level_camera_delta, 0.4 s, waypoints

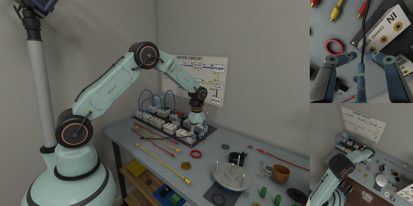R 203 523 783, 0 100 -1, 59 1 81, 26, tips 0 -21 146, 18 10 146, -19 10 147. Base. Camera 590, -2 38 93, 100 5 0

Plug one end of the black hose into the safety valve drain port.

R503475501500486500499t500500500i498499500m502500500 B500500500
